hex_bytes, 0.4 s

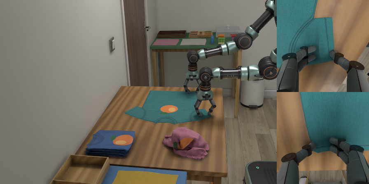R 301 842 1920, 0 100 0, -98 0 20, 32, tips 0 -25 145, 12 24 147, -12 24 146. L 319 842 1602, 0 100 3, 100 0 5, 33, tips 0 25 146, 12 -24 147, -12 -25 146. Base. Camera 861, -3 39 92, 100 7 0

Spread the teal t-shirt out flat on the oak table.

800800800800800800DA78008498008007C17FF8007CF7FF800800800800800800D9E8007BF80080083E80180083D800800800800
